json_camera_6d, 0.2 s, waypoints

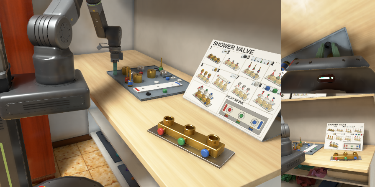R -148 -126 1425, -2 92 38, -9 -38 92, 24. Base. Camera 1258, 2 -92 -38
{"arm": {"position": [-0.148, -0.126, 1.425], "rotation": [-0.996, 0.015, -0.089, -0.088, -0.382, 0.920], "gripper": 0.024}, "base": [0.000, 0.000, 0.000]}

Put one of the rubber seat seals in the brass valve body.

{"arm": {"position": [-0.148, -0.137, 1.399], "rotation": [-0.996, 0.017, -0.088, -0.088, -0.389, 0.917], "gripper": 0.019}, "base": [0.000, 0.000, 0.000]}
